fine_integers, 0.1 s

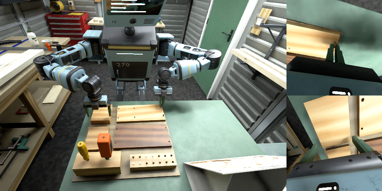R 487 -177 877, 0 1 -100, 0 100 1, 110. L 392 207 856, 28 0 -96, 0 100 0, 6. Base. Camera 1045 13 1461, -78 8 -63, 7 100 4
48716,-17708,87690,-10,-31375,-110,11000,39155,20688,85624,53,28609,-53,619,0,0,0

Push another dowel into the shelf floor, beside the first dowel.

48732,-17719,87719,-13,-31379,-114,11000,39169,20693,85076,47,28610,-56,18,-8,3,0
